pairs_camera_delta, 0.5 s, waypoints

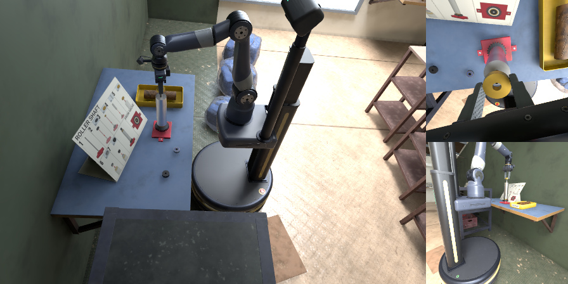R -246 -254 1370, -10 63 77, -18 -77 61, 41. Base. Camera 1938, 11 -63 -77

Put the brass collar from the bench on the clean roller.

position x=-4 y=+22 z=+28 rotation rx=+0.0 ry=-0.1 rz=+0.1 grip=-39 | base forward=+0 left=+0 turn_left=+0.0
